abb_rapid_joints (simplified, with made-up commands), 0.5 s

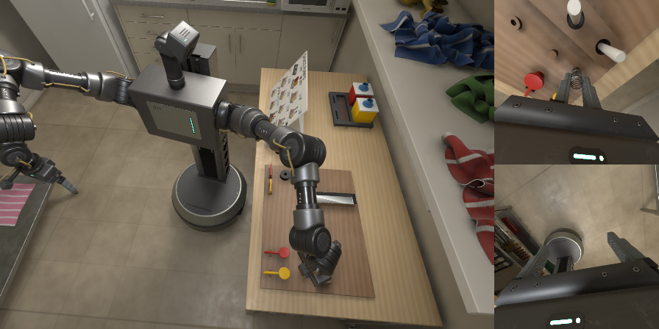R joints 137 33 -128 103 -73 35 152, 512 -300 154, 0 0 -100, 0 -100 0, 110. L joints -47 137 4 67 -50 48 56, 521 641 67, 0 0 -100, 78 63 0, 22. Torso joints 612. Base. Camera 723 471 949, -53 -14 -84, -28 96 2
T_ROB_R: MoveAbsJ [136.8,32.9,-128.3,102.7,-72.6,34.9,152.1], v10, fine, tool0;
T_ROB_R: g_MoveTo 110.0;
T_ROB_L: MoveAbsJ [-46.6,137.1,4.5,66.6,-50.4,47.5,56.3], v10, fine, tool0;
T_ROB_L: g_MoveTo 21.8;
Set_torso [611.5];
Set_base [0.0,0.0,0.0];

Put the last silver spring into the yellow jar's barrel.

T_ROB_R: MoveAbsJ [136.8,32.8,-128.2,102.7,-72.6,35.0,152.1], v10, fine, tool0;
T_ROB_L: MoveAbsJ [-41.7,144.1,-3.0,59.6,-54.6,60.6,50.3], v200, fine, tool0;
T_ROB_L: g_MoveTo 12.0;
